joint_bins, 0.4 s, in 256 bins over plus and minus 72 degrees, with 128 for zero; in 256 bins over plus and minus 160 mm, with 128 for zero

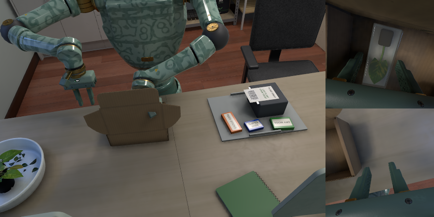R joints 94 52 -89 118 106 -101 94, 481 -213 887, 17 1 -99, 8 -100 0, 34. L joints 93 12 -107 83 103 -82 103, 516 24 774, 8 0 -100, 7 -100 1, 62. Torso joints 255. Base. Camera 1153 146 1510, -70 -7 -71, -1 100 -8

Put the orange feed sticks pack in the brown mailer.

128 128 128 128 128 128 128 80 145 135 132 143 145 116 137 145 128 128 128 128
